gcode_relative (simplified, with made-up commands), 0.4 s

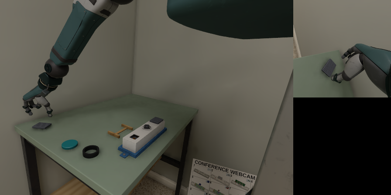R 626 424 865, 20 -14 -97, 58 82 0, 46, tips 15 5 124, 15 88 125, 6 43 74. Base. Camera -107 387 1133, 79 -55 -26, -55 -83 8

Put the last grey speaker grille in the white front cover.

G91 G1 X0.0 Y0.4 Z-2.9 A-0.2 B0.0 C-0.1 S45.6
